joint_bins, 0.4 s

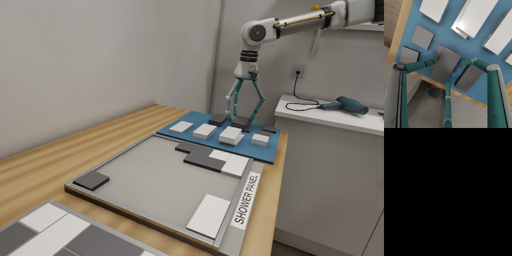R joints 93 79 -110 94 89 -73 19, 479 -589 49, 0 0 -100, 100 -6 0, 77, tips 0 -44 199, 39 23 200, -39 22 200. Torso joints 464. Base. Camera 373 253 303, 30 -88 -36, -93 -35 8

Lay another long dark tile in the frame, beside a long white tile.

127 128 128 128 128 129 128 111 128 128 128 128 128 128 128 128 128 128 128 128 128
